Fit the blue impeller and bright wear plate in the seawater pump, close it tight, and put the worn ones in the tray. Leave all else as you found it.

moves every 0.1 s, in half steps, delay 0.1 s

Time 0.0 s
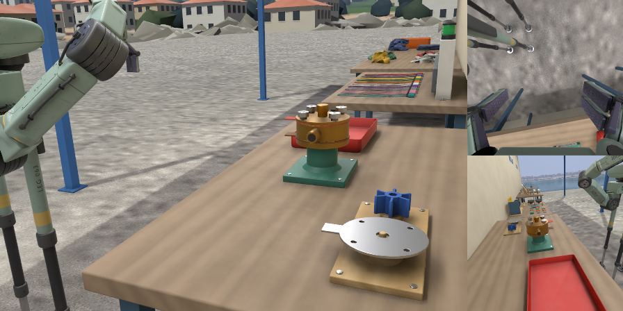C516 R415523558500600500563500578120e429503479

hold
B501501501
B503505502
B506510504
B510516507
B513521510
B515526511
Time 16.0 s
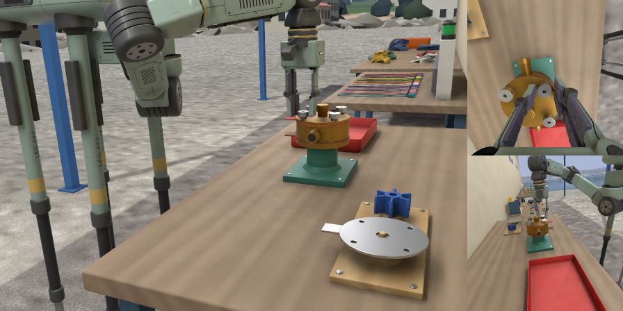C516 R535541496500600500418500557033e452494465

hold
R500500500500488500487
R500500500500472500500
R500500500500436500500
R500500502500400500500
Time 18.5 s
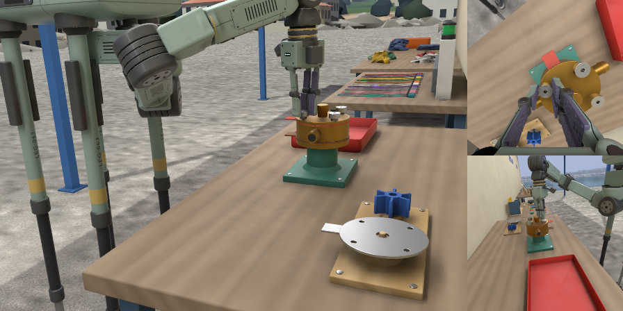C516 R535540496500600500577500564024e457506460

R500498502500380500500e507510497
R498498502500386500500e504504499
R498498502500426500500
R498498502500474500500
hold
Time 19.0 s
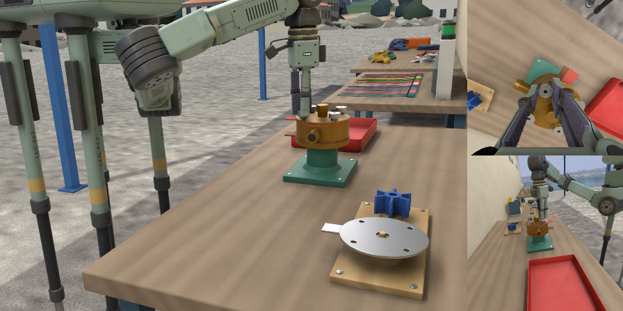C516 R535540496500600500491500600024e457507459

hold
R500500500500500500500
hold
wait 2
R498500502500512500510
R498498502500530500500
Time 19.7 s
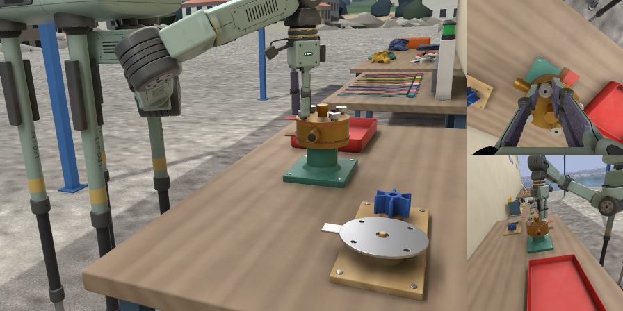C516 R535540496500600500490500599024e458508459

R500498502500566500500
R500500500500600500500e479452517
R500500500500614500500
R500500500500620500500e486468514
R500500500500620500500e495490505
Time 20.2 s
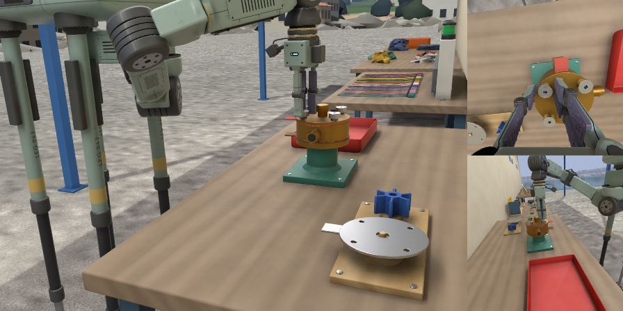C516 R535540497500600499562500579034e454499462

R500500498502622500500e496496501
R500498500500620500500e498502498
R500500500500622500500e501506496
R500502500500620500500e498500500
R500500500500620500500e498498500
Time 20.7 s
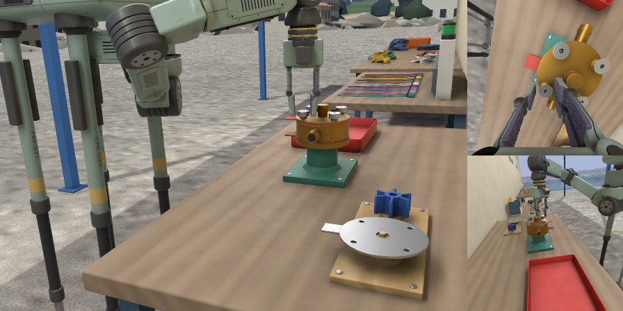C516 R535540496500600500598500479034e453497463

R500498500500622500500e500504498
R500500500500622500500e500502500
R500502500500620500500e498498502
R500500500500624500500e500502498
R500498500500622500500e500504498
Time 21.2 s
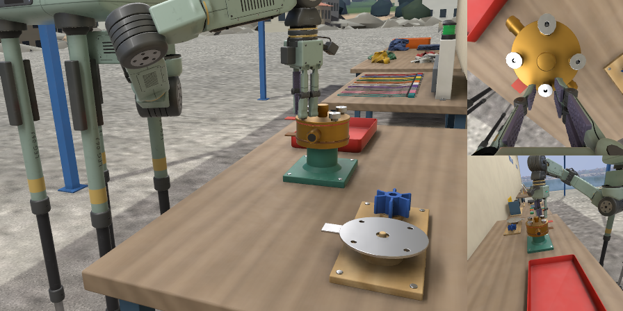C516 R535540496500600500525500403034e453497463

R500500500500620500500e500498502
R500500500498620500500e500500500
R500500500498620500500e503504496
R500500500500622500500e500500500
R500500500500622500500e500500500
